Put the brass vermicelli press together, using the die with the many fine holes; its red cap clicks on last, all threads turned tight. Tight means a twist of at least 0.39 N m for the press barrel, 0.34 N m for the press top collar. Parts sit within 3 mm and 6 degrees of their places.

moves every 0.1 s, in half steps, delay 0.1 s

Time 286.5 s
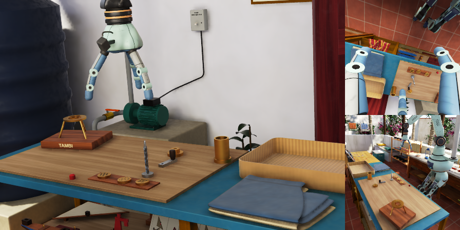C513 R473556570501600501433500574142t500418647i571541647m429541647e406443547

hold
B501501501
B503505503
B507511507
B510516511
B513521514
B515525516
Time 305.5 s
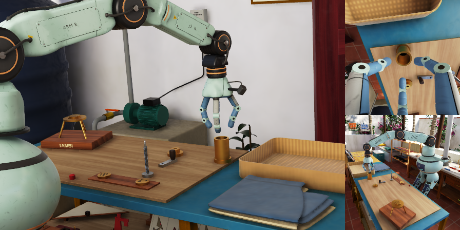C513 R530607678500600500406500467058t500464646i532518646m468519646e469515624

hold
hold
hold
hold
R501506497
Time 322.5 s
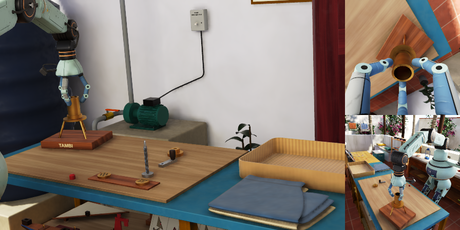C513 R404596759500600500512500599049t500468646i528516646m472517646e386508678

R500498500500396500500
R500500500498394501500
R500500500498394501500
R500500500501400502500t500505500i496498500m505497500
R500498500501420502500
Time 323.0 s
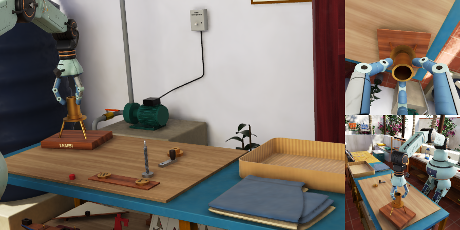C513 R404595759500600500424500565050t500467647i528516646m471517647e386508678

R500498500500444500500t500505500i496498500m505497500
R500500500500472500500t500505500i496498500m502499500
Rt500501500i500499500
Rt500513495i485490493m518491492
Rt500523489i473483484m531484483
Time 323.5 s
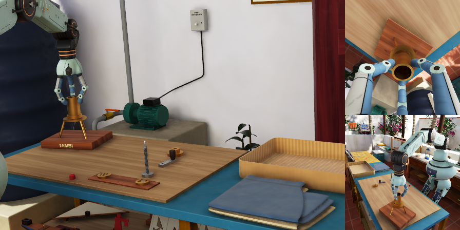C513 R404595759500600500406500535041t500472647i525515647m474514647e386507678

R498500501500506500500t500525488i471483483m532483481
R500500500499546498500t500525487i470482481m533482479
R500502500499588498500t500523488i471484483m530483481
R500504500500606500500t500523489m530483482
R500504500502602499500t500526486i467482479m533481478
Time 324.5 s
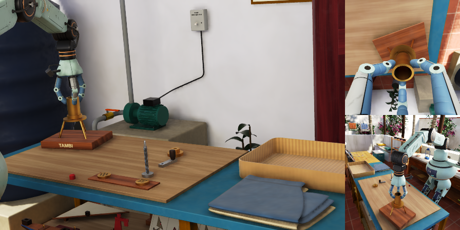C513 R404595759500600500463500593037t500475645i523513645m477513646e386508678

R498506501499546498500
R500506500499586498500
R501506502500606500500
R501508502500602500500
R501508502500564500500
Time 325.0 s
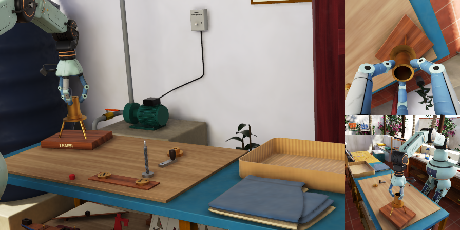C513 R404595759500600500525500597037t500475646i523513645m477513646e386508678

R501508502499524498500
hold
hold
R501508502500544500500
R501508502500592500500
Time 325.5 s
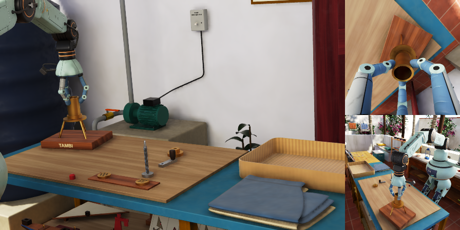C513 R404596759500600500544500590037t500475645i523513645m477513646e386508678

R501508502500608500500
R503508501499602498500
R503508501499566498500
hold
hold
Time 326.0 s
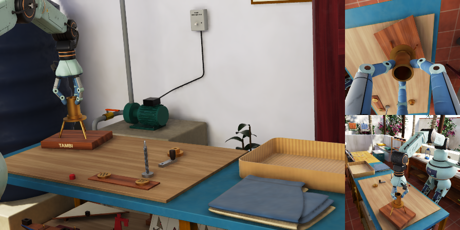C513 R404596759500600500595500530037t500475645i523513645m477513646e386508678

R502508499500500500500i461480472m539476470
hold
hold
R502508499499544498500
R502508499499592498500
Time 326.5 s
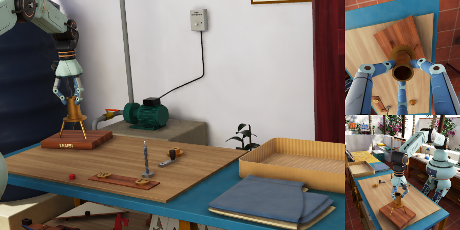C513 R404596759500600500597500524037t500475645i523514645m476513646e386508678

R502508499500610500500
R502508499500602500500
R502508499498562501500
R502508499497522499500
R502508499499504498500
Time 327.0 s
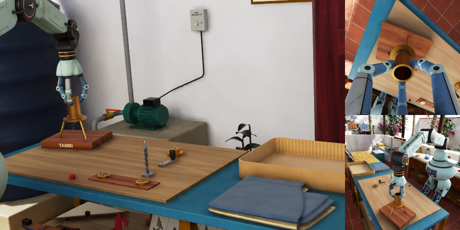C513 R404596759499600500586501449037t500475645i523514645m476513646e386508678

hold
hold
R501508497500546500500
R501508497500592500500
R501508497497608499500
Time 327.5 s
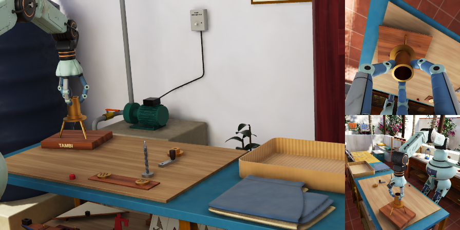C513 R404596759500600501571501430037t500475645i523514645m476512646e386508678

R501508497497602499500
R501508497500564500500
hold
R501508497497504499500
R501508497497500499500
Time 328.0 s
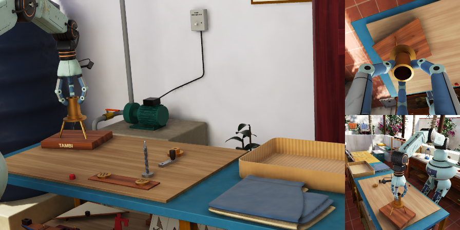C513 R404596759500600501519501402037t500475645i522514645m476512646e386508678

hold
R501508497500502500500
R501508497500522500500
R501508497497540499500
R501508497497532499500i462479473m540478471
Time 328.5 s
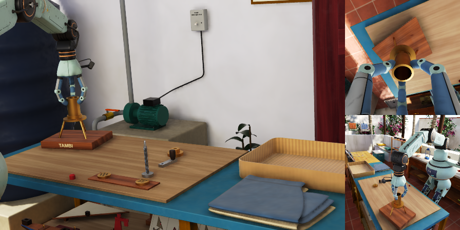C513 R404596759500600501508501400037t500475645i522514645m476512646e386508678

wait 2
Rt500525488i470483482m532482480
Rt500509497i489494496m512493496
Rt500499500i501500500m499500500
Rt500497500i502502500m498501500
R499508498t500497500i503502500m497502500
hold
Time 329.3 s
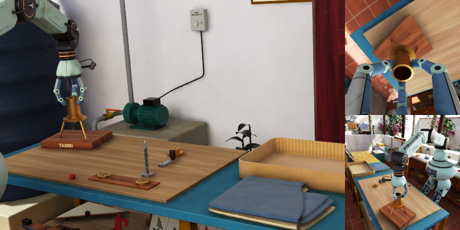C513 R404596759500600500498500400041t500472646i525515645m474513646e386508678

hold
Rt500499500i499500500
R500500500500496500500i499500500
R500500500500476500500
R500500500500452500500t500499500i501500500m499501500
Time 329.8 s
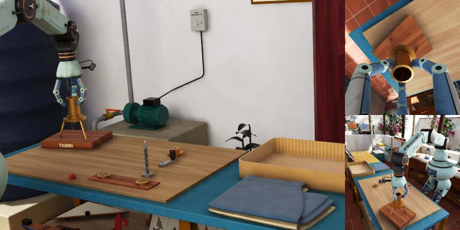C513 R404597759500600500501500400045t500470646i526516645m472515646e386509678

R500498500501426502500t500498500i502500501
R500498500501406502500t500498501m499501500
R502498499500398500500
R500500500500396500500i501501500m500501500
R500500500498398501500
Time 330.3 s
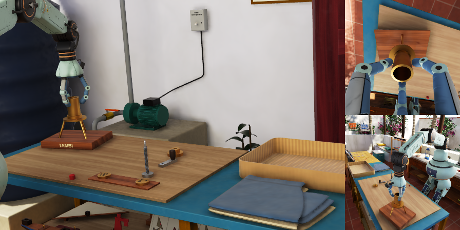C513 R404596759500600500572500431049t500467647i527516646m471516646e386508678

R500500500498398501500
R500500500501398502500
R500498500501396502500
R500498500498398501500
R500500500498398501500
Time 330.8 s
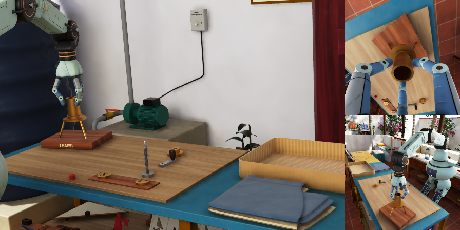C513 R404596759500600500598500520050t500467647i528517646m472516646e386508678

R500500500501396502500
R500498500501396502500
R500500500500398500500
R500500500500398500500
R500500500498398501500
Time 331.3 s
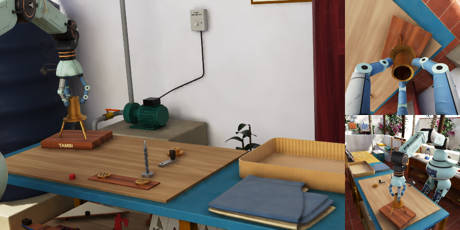C513 R404596759500600500546500589050t500467647i528517646m472516646e386508678

R500498500498398501500
R500500500500396500500
R500498500501398502500
R500500500501398502500
R500500500500396500500
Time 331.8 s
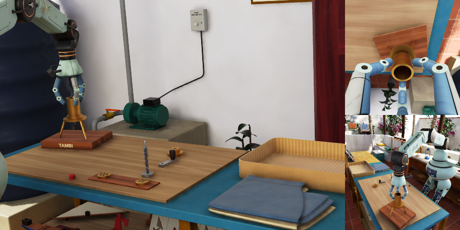C513 R404595759500600500446500584050t500467647i528517646m472516646e386508678

R500500500500396500500
R500498500498396501500
R500498500498396501500
R500500500500402500500t500505500i497498500m504498500
R500500500500420500500
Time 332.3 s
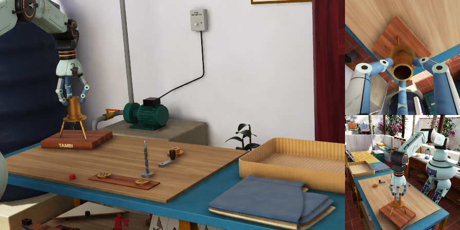C513 R404595759500600500400500502049t500468647i528517646m472516646e386508678

R500498500500446500500t500505500i497498500m504498500
R500500500501472502500t500501500i497498501m499500500
Ri497498501m500501500
R500500500500498500500t500508497i492495497m510495497
Rt500522490i477486487m526485487
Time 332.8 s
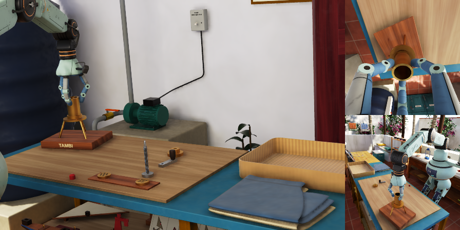C513 R404595759500600500405500468043t500471647i525515647m473515647e386508678

R498500501500508500500t500533482i464479474m538478474
R498502501500546500500t500535480i462478470m540477470
R500502500499588498500t500534481i462479471m539477471
R499502498499608498500
R498504501502604499500
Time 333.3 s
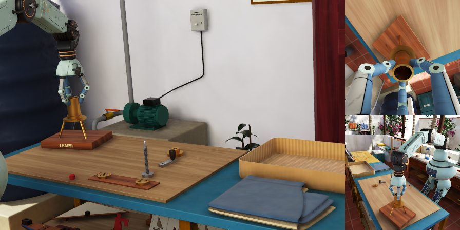C513 R404596759500600500400500500038t500474646i524512646m476514646e386508678

R498504501500564500500i461481472
hold
hold
R498504501500500500500m537475472
Ri459483471
R498504501500506500500
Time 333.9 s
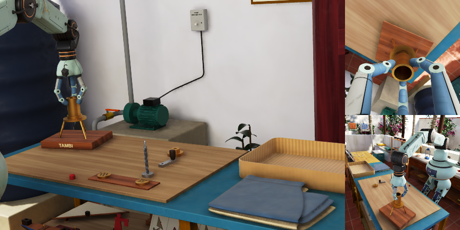C513 R404596759500600500412500548038t500474646i525511645m477515645e386508678

R498506501500536500500
R498508501500570500500
R498510501500586500500
R498510501499584498500i458485472m536474473
R497510499500552500500t500532482i456488471m533471473
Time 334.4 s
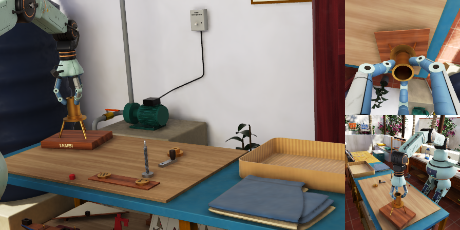C513 R405596759500600500447500585038t500475645i528507645m481518645e386508678

R495510498i452492471m527467474
Rm525465474
Rt501531483i450494471m524464474
Rt501524488i457492477m522471480
R495504498498502501500t500509497i486496496m508491496
R495498498500500500500t500499500i501500500m499501500
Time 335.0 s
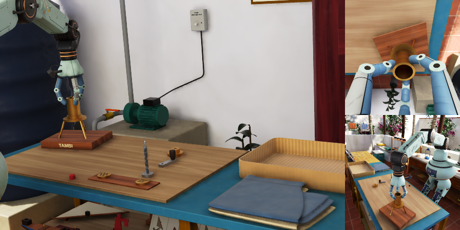C513 R405596759500600501458500591038t500475645i530506645m485519644e386508678

R495498498t500497500i502501500m497502500
Rt500496500i503503500m496502500
Rt500494500i503506501m490501501
Rt500493500i498508501m489501501
Rt500496501i496507501m491496501
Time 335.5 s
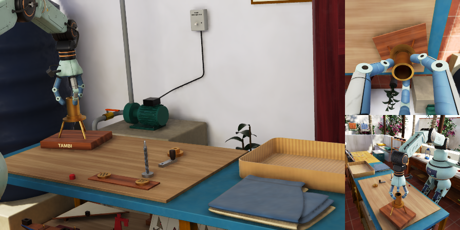C513 R404596759500600500458500591048t500469646i534509646m480522645e386507678

Ri496505501m495496501
Ri498503500
hold
R500496500m500499500
R500488500
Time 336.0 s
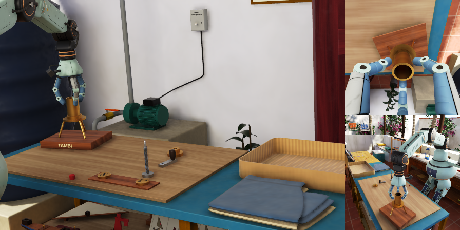C513 R404596759500600501458499591054t500465647i530517647m470518646e386507678

R500478500t500512500i490494500m510494500
R500468500m510494500
R502464495498498501500t500513500i489494500m510494500
R505464484500496500500t500506497i491495496m506496497
R513470465500494500500t500513495i484491492m515491493
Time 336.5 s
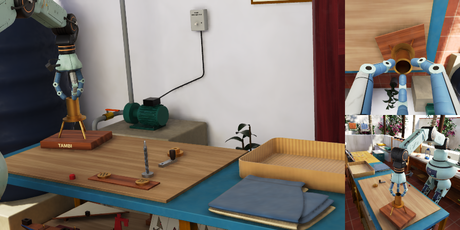C513 R404589759500600500458500591035t500476647i523513648m478513647e386504677

R524474449500492500500t500512495i485492493m514491493
R538478433498490501500t500500502i501501503m499500503
R547482421498488501500t500503499i496498499m504497499
R555486414500488500500t500515492i483490488m518490488
R556490413499488498500t500496502i505503503m495503503
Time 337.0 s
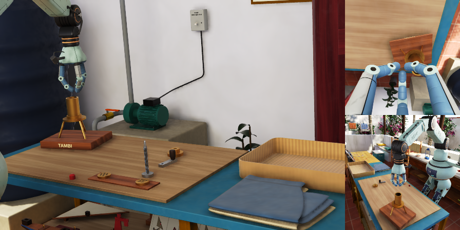C513 R412583743500600500450500587012t500485644i511507644m488506644e390485667

R557494410497486499500i510506506
R556498413498486501500
R559500414498486501500
R559500414498486501500
R557502415500488500500
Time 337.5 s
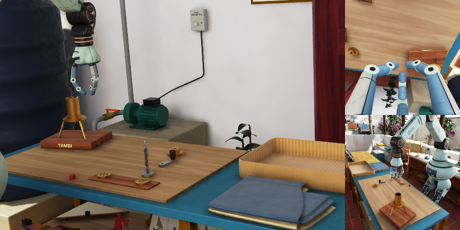C513 R428581719500600500440500580020t500482646i516509646m484509647e397471654

R559504414499488498500
R559506414499486498500
R557508415498486501500
R558510416498488501500
R560510415499488498500
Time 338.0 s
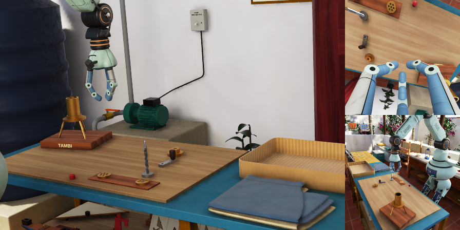C513 R444583696500600500430500571021t500481646i516509646m484509647e404465643

R558512416499486498500
R558516416500486500500
R560520415498488501500
R560522415499488498500
R556526420499488498500
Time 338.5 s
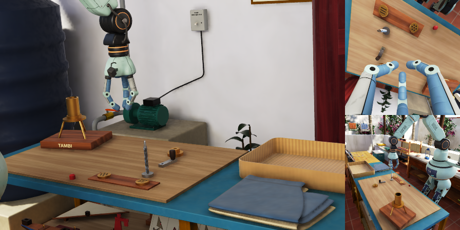C513 R461587673500600500422500562021t500481646i516509646m484509647e412464634

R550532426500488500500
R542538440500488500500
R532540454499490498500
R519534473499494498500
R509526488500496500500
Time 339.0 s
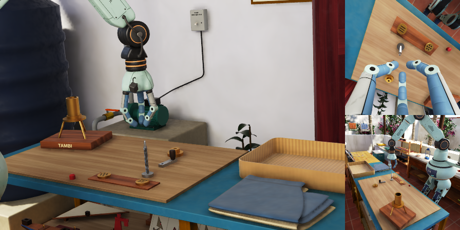C513 R474596654500600500415500553021t500481646i516509646m484509647e422468628

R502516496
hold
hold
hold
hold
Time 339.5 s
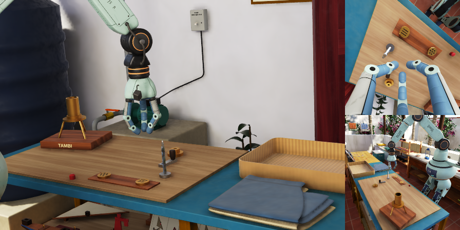C513 R475600653500600500414500552021t500481646i516509646m484509647e424471628

hold
R504496500
R511494499
R522494494
R534496490
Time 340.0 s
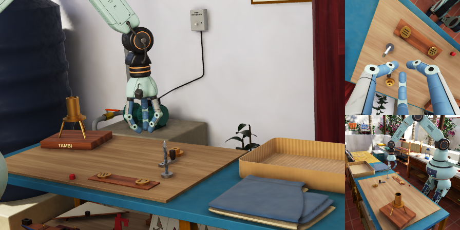C513 R476599652500600500415500552021t500481646i516509646m484509647e425471628

R538500490
R536504491498498501500
R526506492
R512506498
R504506500
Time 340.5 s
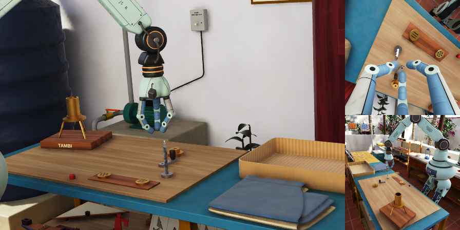C513 R485599650499600500414500551021t500481646i516509646m484509647e429475627

hold
hold
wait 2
R508504498
R514512497
R518526495
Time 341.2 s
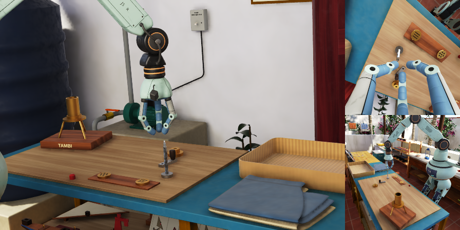C513 R486600650500600500414500551021t500481646i516509646m484509647e430476627

R519536494
R514544497
R504548500t500505500i496498500m505497500
R498540501
R498524501501500497500t500505500i496498500m505497499
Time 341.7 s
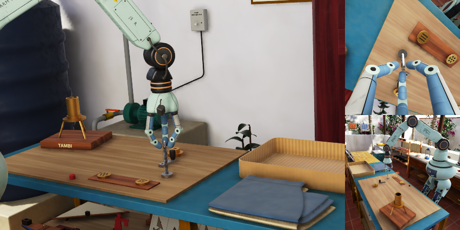C513 R489611649499600500414500551017t500484647i515508647m486508647e435484628

R499512498t500505500i496497500m505497499
Rt500505500i496498500m505497500
Rt500505500i496497500m504498500
Rt500501499i498499499m501499499
R500500500t500506496i491495494m509495494
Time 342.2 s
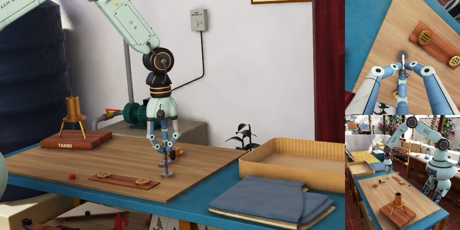C513 R489613649501600500414501551006t500490647i511506647m491505647e436486628

Rt500512493i484491489m516491489
Rt500516491i480489486m520489486
Ri481489487
hold
Rt500514492
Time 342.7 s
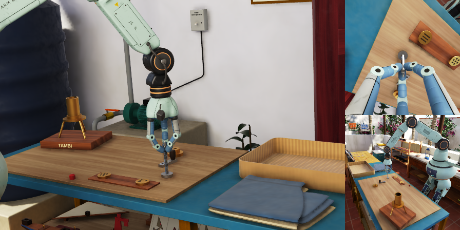C513 R489614649501600500414501551004t500491646i509506646m492504646e436486628

R500498500
hold
R500498500
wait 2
R500490500500498500500
R499480503500496500500
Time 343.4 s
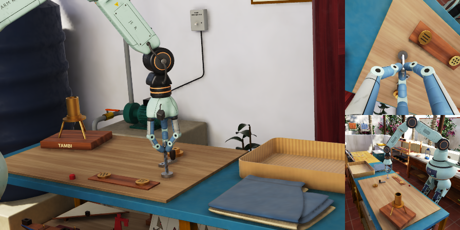C513 R489613649501600500414501551004t500491646i509506646m492504646e436486628

R494466506500492500500
R489452513500488500500
R478440526500484500500
R467434539498480501500
R455432555499476503500
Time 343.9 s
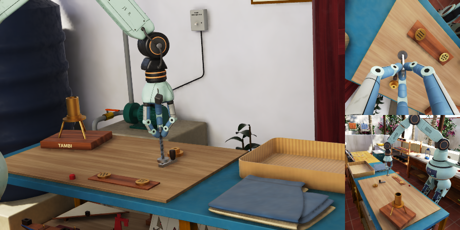C513 R486601653501600500409501541004t500491646i509506646m492504646e431478628

R447436565501476502500
R439442571500474500500
R437450575500474500500
R436456578501474502500
R438458577501474502500
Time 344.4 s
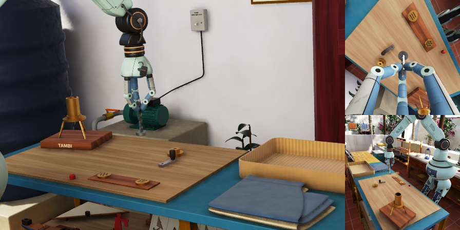C513 R470586672501600500402501518004t500491646i509506646m492504646e417467633

R435460580500474500500
R433464581500474500500
R433468581501476502500
R435470580501476502500
R434470583501474502500
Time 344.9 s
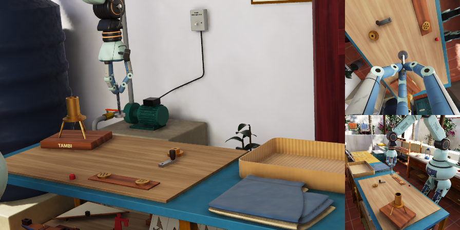C513 R452576694501600500400501494004t500491646i509506646m492504646e406464640

R434472583501474502500
R433476581500474500500
R433478584500474500500
R434478583501474502500
R434480583501474502500
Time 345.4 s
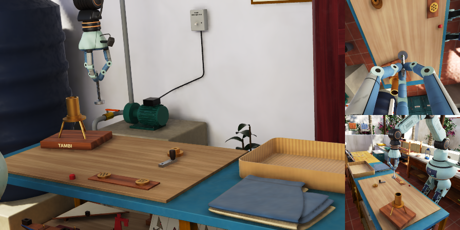C513 R433569717501600500405501470004t500491646i509506646m492504646e398466648

R434484586501474502500i482488487m519491487
R434484586500474500500
R435488588500474500500
R436492587503476501500
R443498583503476501500
